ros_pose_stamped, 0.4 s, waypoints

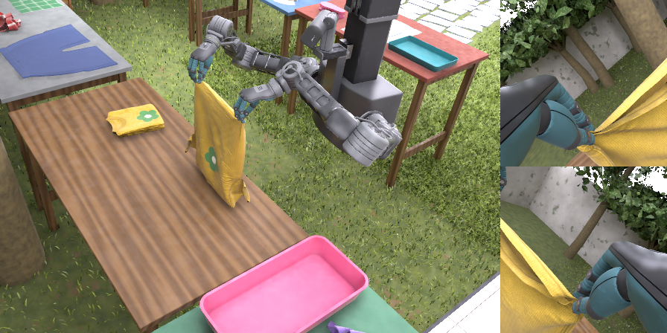R 520 -252 442, 31 21 -93, 77 52 38, 0, tips 15 37 125, 21 51 126, 4 52 127, -12 47 121. L 476 21 441, 36 -6 -93, -92 15 -37, 0, tips 16 -40 125, 21 -52 126, 9 -53 126, -12 -47 122. Base. Camera 1093 1227 1335, -37 -68 -63, -90 44 6
right_pose: {position: {x: 0.5196, y: -0.2525, z: 0.4423}, orientation: {x: 0.459, y: 0.867, z: 0.171, w: 0.089}}
right_gripper: {position: 0.0000}
right_thumb: {thumb_x: 0.0153, thumb_y: 0.0371, thumb_z: 0.1253}
right_index: {index_x: 0.0211, index_y: 0.0509, index_z: 0.1258}
right_middle: {middle_x: 0.0036, middle_y: 0.0516, middle_z: 0.1266}
right_ring: {ring_x: -0.0124, ring_y: 0.0469, ring_z: 0.1212}
left_pose: {position: {x: 0.4756, y: 0.0209, z: 0.4411}, orientation: {x: -0.636, y: 0.749, z: -0.141, w: 0.122}}
left_gripper: {position: 0.0000}
left_thumb: {thumb_x: 0.0159, thumb_y: -0.0398, thumb_z: 0.1254}
left_index: {index_x: 0.0214, index_y: -0.0516, index_z: 0.1260}
left_middle: {middle_x: 0.0089, middle_y: -0.0529, middle_z: 0.1261}
left_ring: {ring_x: -0.0125, ring_y: -0.0470, ring_z: 0.1219}
base: {forward: 0.0000, left: 0.0000, turn_left: 0.000}

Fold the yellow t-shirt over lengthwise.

right_pose: {position: {x: 0.5019, y: -0.2560, z: 0.5093}, orientation: {x: 0.454, y: 0.858, z: 0.211, w: 0.111}}
right_thumb: {thumb_x: 0.0212, thumb_y: 0.0830, thumb_z: 0.0991}
right_index: {index_x: 0.0181, index_y: 0.0229, index_z: 0.1110}
right_middle: {middle_x: 0.0052, middle_y: 0.0358, middle_z: 0.1177}
right_ring: {ring_x: -0.0124, ring_y: 0.0475, ring_z: 0.1220}
left_pose: {position: {x: 0.4585, y: 0.0169, z: 0.5076}, orientation: {x: -0.629, y: 0.741, z: -0.177, w: 0.152}}
left_thumb: {thumb_x: 0.0217, thumb_y: -0.0845, thumb_z: 0.0977}
left_index: {index_x: 0.0184, index_y: -0.0237, index_z: 0.1110}
left_middle: {middle_x: 0.0049, middle_y: -0.0389, middle_z: 0.1182}
left_ring: {ring_x: -0.0125, ring_y: -0.0476, ring_z: 0.1219}
